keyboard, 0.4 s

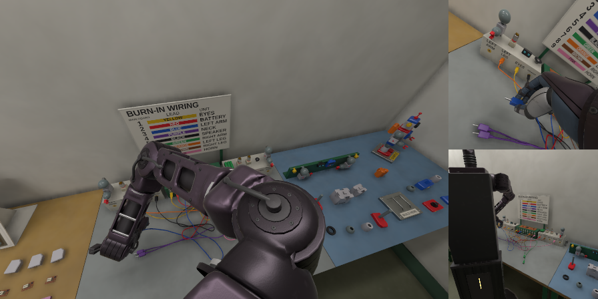R -328 672 217, -12 99 -1, -10 0 99, 6, tips 12 29 104, 21 47 106, 5 49 105, -8 34 48, -18 33 44. Base. Head -60 46. Camera 795, 0 72 69, 100 0 0

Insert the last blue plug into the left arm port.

> r54 w1 x6 index 0 -1 0 ring -1 1 -1 little 0 1 0
